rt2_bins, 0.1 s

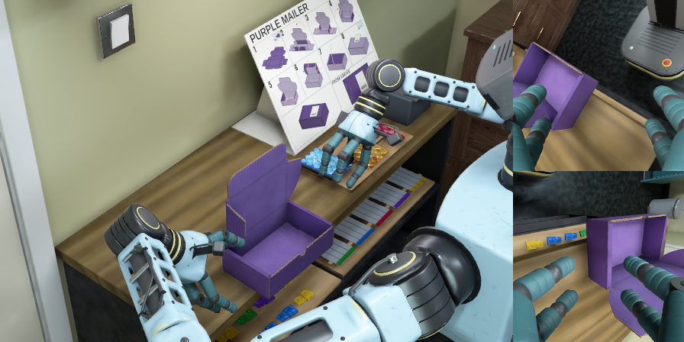R 461 -121 916, -3 65 -76, -2 76 65, 43, tips 19 -29 131, 19 31 131, -19 30 131, -19 -29 131. L 418 240 926, -22 -66 -72, -52 70 -48, 98, tips 18 58 131, 19 -56 132, -19 -56 132, -19 56 132. Base. Camera -275 907 1879, 54 -58 -61, -73 -69 1

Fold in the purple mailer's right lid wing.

0 134 128 128 136 137 123 164 128 128 127 128 128 128 128 128 128 128 128 127 128 126 125 135 107 115 4 128 128 128 128 128 128 128 128 128 128 128 128 128 128 128
